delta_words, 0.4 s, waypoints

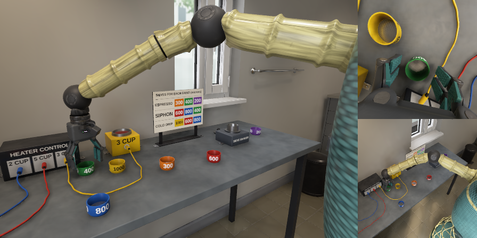R -340 326 676, 0 100 0, -70 0 -72, 82. Base. Camera 376, 0 24 97, 100 0 0

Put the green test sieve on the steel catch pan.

R down 22 tipaway 0 B500500500
